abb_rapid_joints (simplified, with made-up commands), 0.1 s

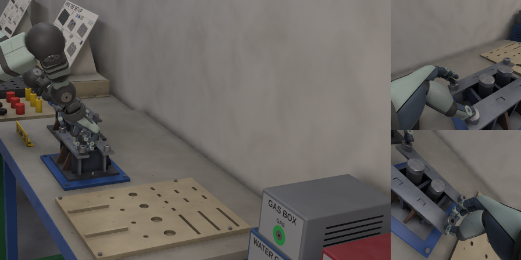R joints 129 35 42 120 46 12 -1, 484 -168 971, -12 17 -98, 98 -15 -15, 15, tips 13 24 104, 20 53 105, 5 51 105, -9 37 46. L joints 113 33 41 103 -2 5 -20, 550 29 980, -9 -64 -76, -98 21 -6, 66, tips 12 0 104, 20 -79 105, 5 -79 105, -8 -34 55. Torso joints 762. Base. Camera -308 -1729 1645, 58 75 -33, 80 -59 7
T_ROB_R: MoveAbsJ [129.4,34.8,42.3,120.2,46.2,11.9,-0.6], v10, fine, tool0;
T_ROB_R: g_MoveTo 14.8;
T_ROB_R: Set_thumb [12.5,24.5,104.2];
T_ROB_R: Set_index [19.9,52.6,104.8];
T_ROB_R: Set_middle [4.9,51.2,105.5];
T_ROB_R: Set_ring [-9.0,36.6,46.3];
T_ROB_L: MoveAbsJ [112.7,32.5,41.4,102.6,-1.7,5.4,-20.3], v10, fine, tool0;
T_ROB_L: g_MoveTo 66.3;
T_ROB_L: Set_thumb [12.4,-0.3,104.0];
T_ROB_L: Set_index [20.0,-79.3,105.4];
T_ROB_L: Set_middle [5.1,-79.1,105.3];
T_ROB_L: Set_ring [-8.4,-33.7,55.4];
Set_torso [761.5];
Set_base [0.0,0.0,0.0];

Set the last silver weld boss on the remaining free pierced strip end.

T_ROB_R: MoveAbsJ [129.2,34.7,42.0,120.0,46.1,12.3,-0.9], v30, fine, tool0;
T_ROB_R: g_MoveTo 0.2;
T_ROB_R: Set_thumb [12.3,37.4,100.2];
T_ROB_R: Set_index [19.0,46.9,103.1];
T_ROB_R: Set_middle [4.7,43.3,102.3];
T_ROB_R: Set_ring [-9.0,36.1,46.7];
T_ROB_L: MoveAbsJ [112.5,32.4,41.4,102.4,-1.5,5.2,-20.2], v20, fine, tool0;
T_ROB_L: g_MoveTo 67.0;
T_ROB_L: Set_thumb [12.4,0.7,104.0];
T_ROB_L: Set_index [19.9,-78.6,105.3];
T_ROB_L: Set_middle [4.9,-79.4,105.9];
T_ROB_L: Set_ring [-8.4,-33.5,54.7];
Set_base [0.2,-0.2,0.0];
